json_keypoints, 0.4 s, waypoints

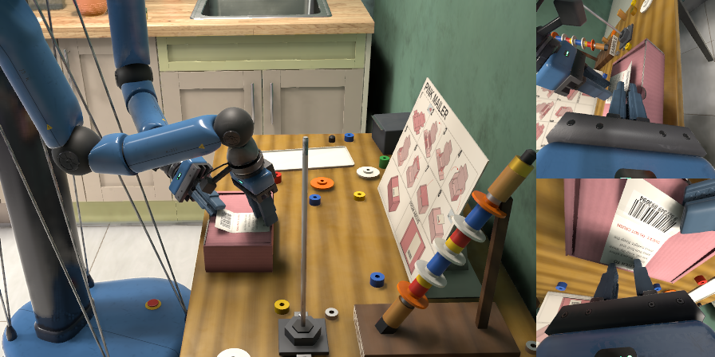R 531 -67 81, 18 23 -96, -81 59 -1, 30. L 424 -80 85, 82 -47 -34, -46 -17 -87, 8. Base. Camera 920 -1081 753, -31 82 -48, 94 34 -2
{"right": {"points": [509.7, -94.4, 196.2, 550.8, -81.2, 81.5, 510.6, -51.9, 81.2]}, "left": {"points": [326.2, -23.5, 125.5, 417.7, -81.9, 72.6, 430.6, -77.2, 97.0]}, "base": [0.0, 0.0, 0.000]}

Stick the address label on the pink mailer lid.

{"right": {"points": [510.6, -94.9, 192.1, 551.0, -81.4, 77.2, 510.6, -52.0, 77.3]}, "left": {"points": [317.0, 14.1, 127.6, 407.6, -44.3, 73.0, 421.2, -39.5, 98.1]}, "base": [0.0, 0.0, 0.001]}
